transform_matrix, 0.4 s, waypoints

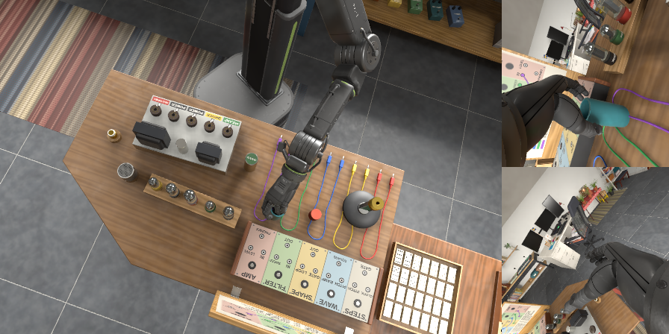R 563 -188 1291, 15 96 -25, 91 -23 -35, 81, tips 13 -10 103, 18 89 104, 3 90 105, -11 90 102, -24 88 86. L 407 555 906, 15 39 -91, -99 0 -17, 57, tips 13 -4 105, 20 -75 106, 5 -73 105, -8 -34 56, -18 -33 50. Base. Camera 600 570 1821, -23 -16 -96, -75 66 7
right matrix: 0.396 0.905 0.153 0.563 0.168 -0.235 0.957 -0.188 0.903 -0.354 -0.245 1.291; gripper: 0.081; thumb: 0.013 -0.010 0.103; index: 0.018 0.089 0.104; middle: 0.003 0.090 0.105; ring: -0.011 0.090 0.102; little: -0.024 0.088 0.086
left matrix: 0.063 -0.986 0.154 0.407 -0.919 0.003 0.395 0.555 -0.390 -0.166 -0.906 0.906; gripper: 0.057; thumb: 0.013 -0.004 0.105; index: 0.020 -0.075 0.106; middle: 0.005 -0.073 0.105; ring: -0.008 -0.034 0.056; little: -0.018 -0.033 0.050
base: 0.000 0.000 0.000

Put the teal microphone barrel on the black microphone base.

right matrix: 0.395 0.906 0.153 0.563 0.167 -0.234 0.958 -0.188 0.903 -0.352 -0.244 1.291
left matrix: 0.064 -0.986 0.155 0.408 -0.918 0.003 0.396 0.560 -0.391 -0.167 -0.905 0.894; gripper: 0.047; thumb: 0.013 -0.008 0.105; index: 0.020 -0.068 0.106; middle: 0.005 -0.065 0.105; ring: -0.009 -0.033 0.055
